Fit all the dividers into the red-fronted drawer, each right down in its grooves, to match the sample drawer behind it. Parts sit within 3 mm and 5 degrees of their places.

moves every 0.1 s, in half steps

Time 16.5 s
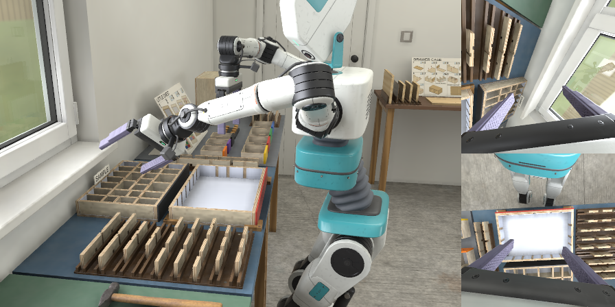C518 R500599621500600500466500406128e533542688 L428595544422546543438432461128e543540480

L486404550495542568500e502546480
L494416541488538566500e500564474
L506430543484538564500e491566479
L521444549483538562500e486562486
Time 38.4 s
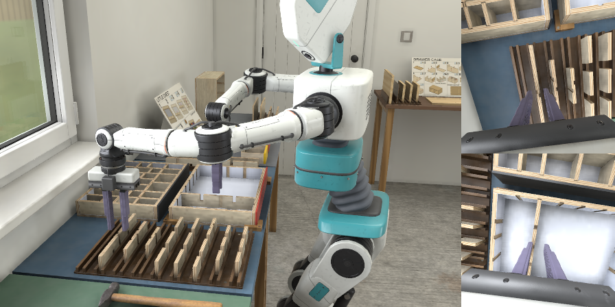C518 R490649610500600500515500599030e524568676 L423650540500600500599500485030e492578510

R491490601
R489500611
R489502611
R490500610e536492574
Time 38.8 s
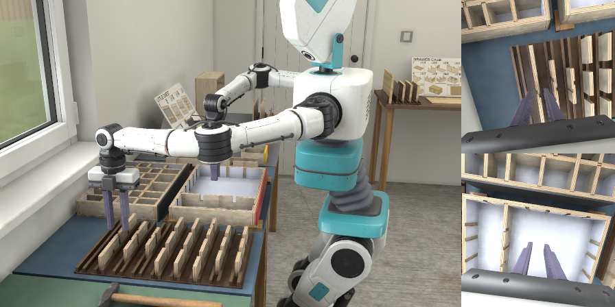C518 R487647634500600500515500599030e530567695 L423650540500600500599500485030e492578510

R492500611e538490567
R492500611
R489502611
R489500611500502500500
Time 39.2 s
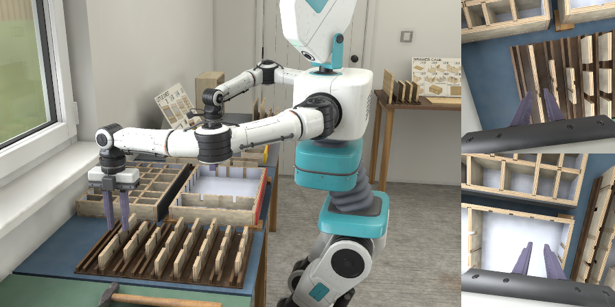C518 R485647658500600500515500599030e539566709 L423650540500600500599500485030e492578510

R492500611
R490500610
R489502608502500499500
R491506604
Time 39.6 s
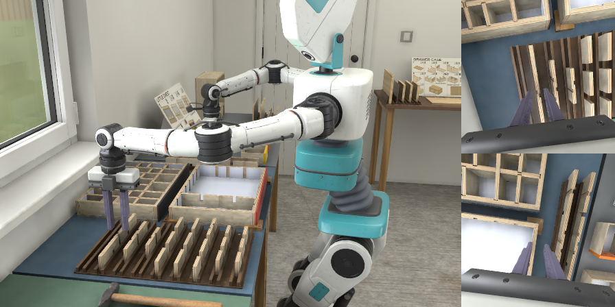C518 R482648683500600499515501599030e547567719 L423650540500600500599500485030e492578510

R492510593
R495512561
R497512528
R497508510
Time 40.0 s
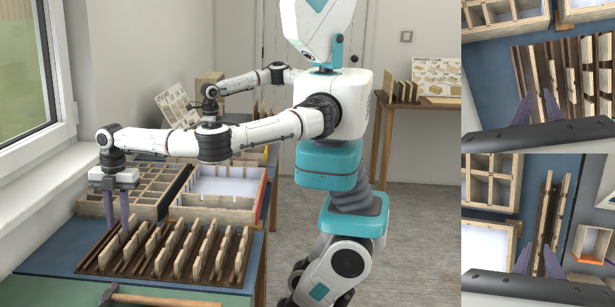C518 R481650697501600499515501599030e550569722 L423650540500600500599500485030e492578510

hold
hold
hold
hold
R500508500
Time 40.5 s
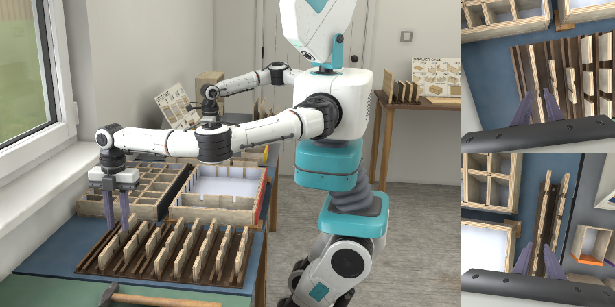C518 R481651698500600500515500599030e550569722 L423650540500600500599500485030e492578510

R500516500
R502528499
R502534499
R500528500
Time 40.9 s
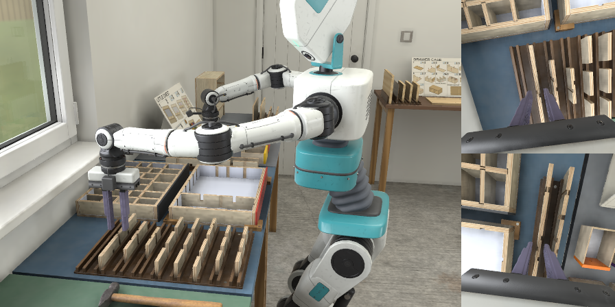C518 R481657697501600500515500599030e550572722 L423650540500600500599500485030e492578510

R500520500
R500510500
hold
hold
R498500501500500500470
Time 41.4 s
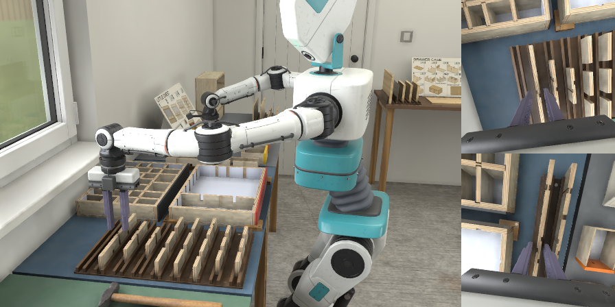C518 R481659697501600500515500599030e550573722 L423650540500600500599500484030e492578510

hold
hold
hold
hold
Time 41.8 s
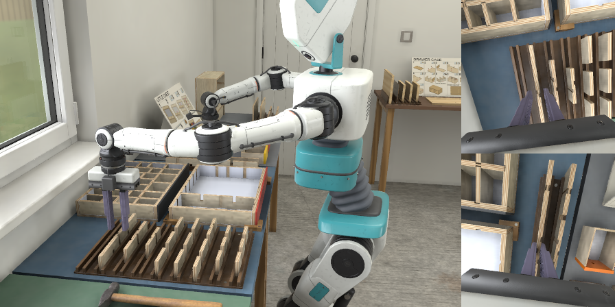C518 R481659697501600500515500599009e549573721 L423650540500600500599500485030e492578510

hold
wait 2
R502478499
R502452499e505470503
R499428496500498500500
